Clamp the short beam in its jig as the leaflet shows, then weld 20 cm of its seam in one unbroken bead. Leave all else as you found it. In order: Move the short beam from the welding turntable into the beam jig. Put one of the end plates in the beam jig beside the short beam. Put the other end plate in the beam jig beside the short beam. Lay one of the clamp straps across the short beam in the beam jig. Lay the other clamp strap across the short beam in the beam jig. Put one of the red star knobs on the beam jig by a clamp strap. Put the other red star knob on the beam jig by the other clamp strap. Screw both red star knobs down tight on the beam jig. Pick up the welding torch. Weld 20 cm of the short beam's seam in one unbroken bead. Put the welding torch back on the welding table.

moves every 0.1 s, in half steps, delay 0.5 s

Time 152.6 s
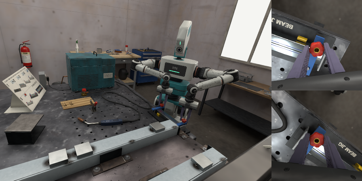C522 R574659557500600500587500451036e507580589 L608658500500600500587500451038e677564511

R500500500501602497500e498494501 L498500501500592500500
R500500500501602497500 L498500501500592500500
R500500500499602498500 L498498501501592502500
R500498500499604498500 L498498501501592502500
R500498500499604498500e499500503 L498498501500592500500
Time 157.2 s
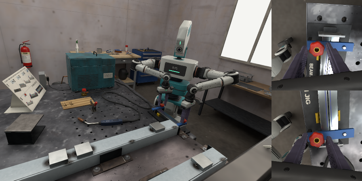C522 R574659557500600500411500454048e507580589 L608658500500600500441500419049e679568511

R500500500498394501500 L500500500500392500500
R500500500500394500500 L500500500500394500500e497488502
R500500500501394502500 L500500500500394500500
R499500498498394501500 L498500501500394500500
R500500500498394501500e500492500 L500500500500394500500
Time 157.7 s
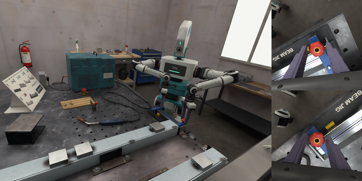C522 R574659558500600500482500402048e507580589 L608658500500600500528500404049e678566511

R500500500500394500500 L500500500500394500500e506510499
R500500500500394500500 L500500500500394500500
R500500500500394500500 L502502499500394500500e503500501
R500500500499394503500 L500498500500394500500
R500500500499394503500 L500500500500394500500e497488502
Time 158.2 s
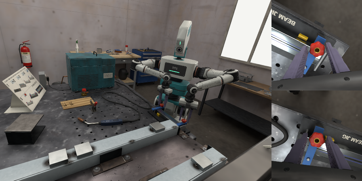C522 R574659557500600500574500433048e507580589 L608658500500600500596500473049e677564511

R500500500500394500500 L500500500498394501500
R500500500500400500500 L500500500498400501500e497490502
R500500500500438500500 L500500500500438500500
R500500500500478500500
L500500500501498502500
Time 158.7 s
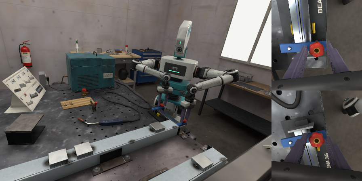C522 R575659557500600500593500536048e507579589 L608658500500600500567500574049e677564511

hold
L500500500500500500500
hold
L500500500
hold
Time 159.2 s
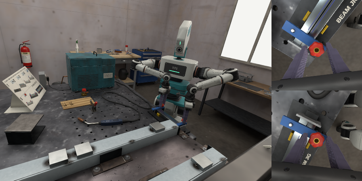C522 R574659557500600500565500576048e507579589 L608658500500600500525500597049e677562512

hold
R500502500
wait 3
R500500500500500500474 L500500500500500500474
hold
hold
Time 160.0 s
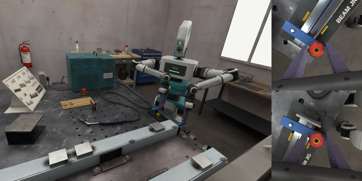C522 R574659557500600500566500575048e507579589 L608658500500600500525500597049e677562512

hold
hold
hold
hold
hold
R502500499500546500500 L500500500500546500500
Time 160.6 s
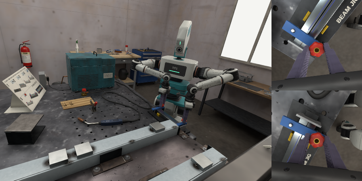C522 R574659557500600500566500575037e507579589 L608658500500600500525500597038e677562512

R502500499500590500500e502496499 L500500500500590500500e502506499
R502500499499604498500 L500500500500604500500
R500500500499606498500 L500500500500606500500
R500500500501608497500e498500501 L500500500500606500500e502506499
R500498500501606497500 L500500500500606500500
R500498500499606498500 L500500500500606500500
R500498500499606498500 L500500500500606500500e502506499
R500498500499606498500 L500500500500606500500
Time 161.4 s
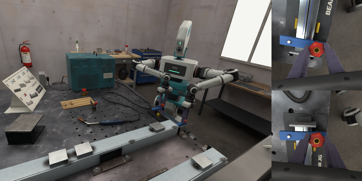C522 R574659557500600500595500531037e507579589 L608658500500600500571501570038e678564512

R500498500499608498500e498494501 L500500500500608500500
R500498500499608498500 L500498500500608500500
R500498500499606498500 L498498501500606500500
R500498500499606498500 L498498501500606500500
R500498500499606498500e499498503 L498498501500606500500
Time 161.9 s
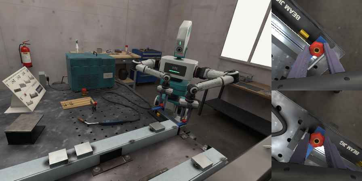C522 R575659557500600500570500429037e507580589 L608658500499600500595501468038e679566511

R500498500500606500500 L499498503500606500500e501504502
R500498500500606500500 L501498502500606500500
R500498500500606500500 L499498503500608500500e497496499
R500498500500608500500 L499498503500608500500
R500498500499608498500 L499498503500606500500
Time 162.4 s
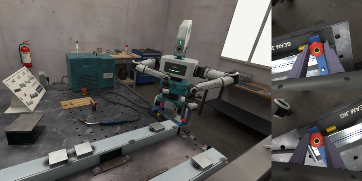C522 R575659557500600500476500403037e507580589 L608658500500600500522500403038e679569511

R500498500499606498500 L499498503500606500500e500500500
R500498500499606498500 L499498503500606500500
R501498502499606498500e498500501 L501498502500606500500
R501498502499606498500 L501498502500608500500
R501498502499606498500e498498501 L501498502500608500500e503504501
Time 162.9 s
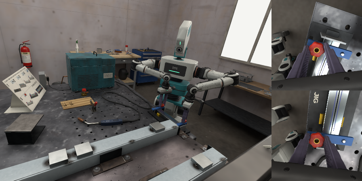C522 R574659557500600500409500459037e507580589 L608658500500600500436500423038e679569511

R501498502499606498500 L501498502500606500500
R501498502499606498500 L501498502500606500500
R501498502499608498500e495500503 L501498502500606500500e500502500
R500496500498600497500 L501498502500598500500
R500496500499562498500 L501498502500562500500
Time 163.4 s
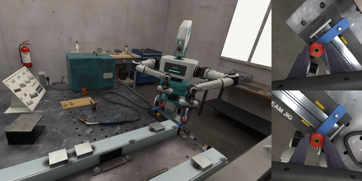C522 R574659557499600500417499556037e507581589 L608659500500600500401500513038e680570510

L501498502500522500500
hold
hold
hold
hold
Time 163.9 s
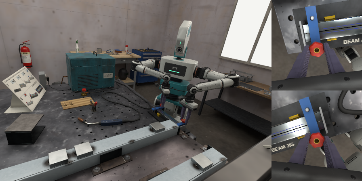C522 R574659557500600501507499600037e507581589 L608659500500600499461500592038e680572510

R500494500
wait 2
R500494500498500501511 L501498502500500500511
R500496500 L501500502
hold
R500496500500494500500 L501500502500492500500
R501498502500456500500 L501500502500454500500
R501500502500416500500 L500500500500414500500e496492500
R500502500500398500500 L499500498500396500500
R498502501498394501500e498496501 L499500498500394500500
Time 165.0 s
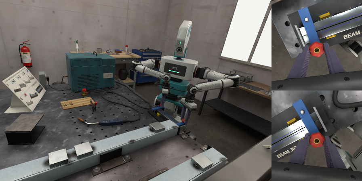C522 R574659557500600500510500599037e507581589 L608659500500600499465501594038e680572510

R498500501499394503500 L500500500500394500500
R500500500501394502500 L500500500500394500500
R500502500501396502500 L500500500500394500500
R500500500500396500500 L500500500500394500500e497494502
R500498500500394500500e500490500 L501500502500394500500
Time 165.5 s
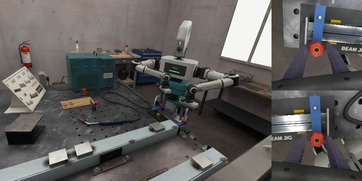C522 R574659557500600500459500591048e507581589 L608659500500600500422500563049e680571511

R500498500500394500500 L498498501500394500500
R502500499498394501500 L500498500500394500500
R501502502499394503500 L500502500500394500500
R500500500501396502500 L500500500500394500500e497494502
R500500500500396500500 L500500500500394500500
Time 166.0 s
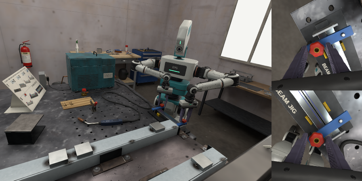C522 R574659557500600500400500504048e507580589 L608659500500600500409500458049e679569511

R500498500500394500500e500492500 L500498500500394500500
R500498500498394501500 L500498500500392500500
R500500500498394501500 L500500500500392500500
R500502500501396502500 L500502500502394499500e497494502
R500500500501396502500 L500500500500394500500
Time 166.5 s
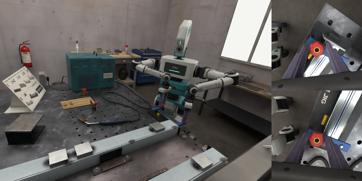C522 R574659557500600500443500418048e507581589 L608659500500600500487500401049e679569511

R500498500500394500500e498496501 L500500500500394500500
R500498500498394501500 L501500502500394500500
R500502500498396501500 L500500500500394500500
R500502500500394500500 L500502500500394500500e499496503
R499500498500394500500 L500500500500394500500
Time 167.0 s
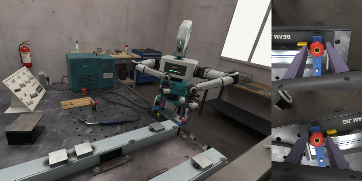C522 R574659557500600500538500408048e507580589 L608659500500600500578500437049e678567511

R500500500500396500500e502494499 L500498500500394500500e499492503
R500498500500396500500 L500498500498394501500
R500500500499394503500 L500500500498394501500e497488502
R500500500499402503500 L500500500500402500500
R500500500500440500500 L499500498500438500500
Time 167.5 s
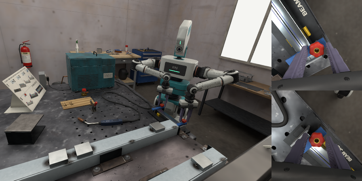C522 R574659557500600500596500473048e507580589 L608659500500600500597500523049e678565511

R500500500502478499500 L500500500
hold
hold
hold
hold
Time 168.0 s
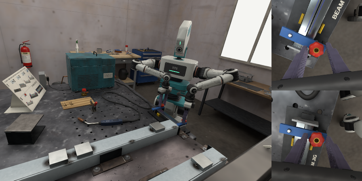C522 R574659557499600500576501565048e507579589 L608658500500600499534501594049e677563512

R500502500
R500504500
hold
hold
hold
R500500500500500500474 L500500500500500500474
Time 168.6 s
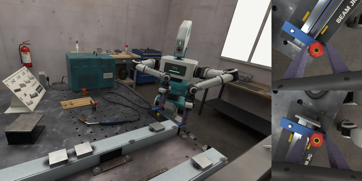C522 R574659557500600501569500572048e507579589 L608658500500600499526501597049e677563512

hold
hold
hold
hold
hold
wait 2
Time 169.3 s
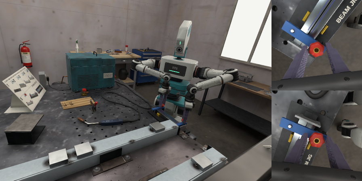C522 R574659557500600501569500572048e507579589 L608658500500600499526501597038e677563512

R500500500500546500500 L501500502500544500500
R500500500500590500500 L501500502500590500500e504506500
R500500500499604498500 L501500502502606499500
R500500500499604498500e498496501 L501500502502606499500e502506499
R500500500500606500500 L500500500500606500500
R500500500500606500500 L500500500502606499500
R500500500499606498500 L500500500502606499500e502506499
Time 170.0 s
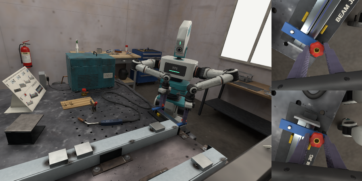C522 R574659557500600501584500554037e507580589 L608658500500600499547501588037e677564511

R500500500499606498500 L500500500500606500500
R500498500499606498500e498498501 L500500500500606500500
R500498500499604498500 L500500500500608500500
R500498500499604498500 L498500501500608500500
R500498500499606498500e497498502 L498500501500606500500e503508501
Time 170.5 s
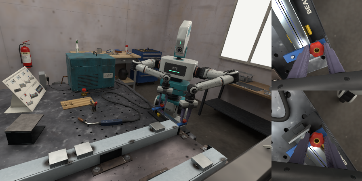C522 R574659557500600500595500468037e507580589 L608659500499600500598501517037e678566511

R500498500499606498500 L498500501500606500500
R500498500499606498500 L498500501500606500500
R500498500499606498500 L498500501500606500500e500502500
R500498500499606498500e497500502 L499500503500606500500
R500498500499606498500 L499500503500608500500
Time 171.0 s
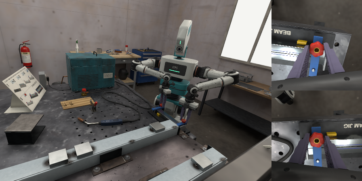C522 R574659557499600500524500403037e507581589 L608659500500600501567501425037e679568511

R500498500499604498500e500496500 L499500503500608500500e500502500
R500498500499606498500 L499498503501606502500
R500498500500606500500 L499498503501606502500
R500498500499606498500 L499498503500606500500
R500498500499606498500e498498501 L499498503500606500500e500506500
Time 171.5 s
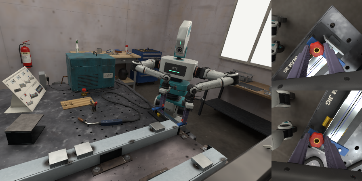C522 R574659557500600500431500428037e507581589 L608659500500600500473501404037e679568511

R500498500499604498500 L499498503500608500500
R500498500499604498500 L499498503500608500500
R500498500499606498500 L501498502502606499500e500500500
R500498500499606498500 L501498502502606499500
R500498500499606498500e496498505 L501498502500606500500
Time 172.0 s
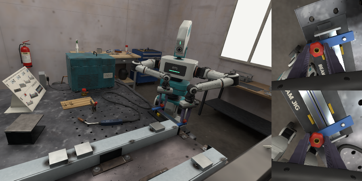C522 R574659557500600500402500520037e507582589 L608659500500600500404500472037e679570510

R500498500499598498500 L501498502500600500500
R500498500499562498500 L501498502500562500500
L501498502500522500500
hold
hold
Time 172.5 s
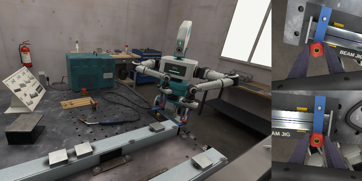C522 R574660557499600501464499593037e507583589 L608659500500600500426500567037e680572510

R500498500497500499511 L501500502502498499511
R500500500
R500500500500500500500
R500500500500492500500 L500500500500492500500
R500500500500456500500 L499500498500454500500e498492501
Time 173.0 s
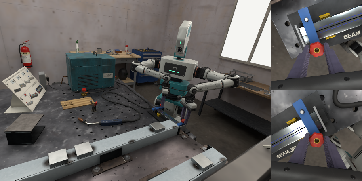C522 R574660557500600501510499599037e507583589 L608659500500600499466501594037e680573510

R501500502500416500500 L500500500500414500500
R501500502500398500500e502492499 L500500500500398500500
R500500500498396501500 L500500500500394500500
R500500500498396501500 L500500500499394498500e497494499
R500500500501396502500 L500500500499394498500
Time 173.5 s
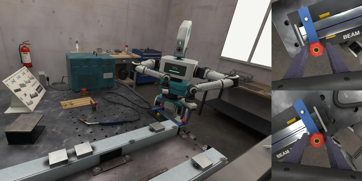C522 R574659557500600500508500600048e507583589 L608659501500600500463500593048e680573510

R500500500501396502500 L500500500500394500500e498492501
R500500500500396500500 L500500500500394500500
R500500500500396500500 L498498501500394500500
R500500500500396500500 L498500501500394500500e500496500
R500500500499396503500 L502502499500394500500
